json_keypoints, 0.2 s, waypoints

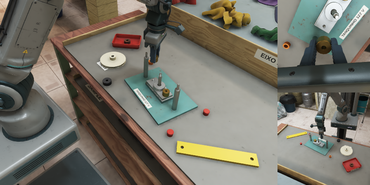R 552 -127 169, 1 1 -100, -93 -36 -1, 27. Base. Camera 15 -579 661, 50 51 -70, 71 -70 0
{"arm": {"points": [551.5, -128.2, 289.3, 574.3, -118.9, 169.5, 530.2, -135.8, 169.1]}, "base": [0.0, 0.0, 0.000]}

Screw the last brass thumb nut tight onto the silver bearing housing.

{"arm": {"points": [551.2, -127.7, 245.4, 569.8, -120.3, 125.6, 534.7, -133.8, 125.3]}, "base": [0.0, 0.0, 0.001]}
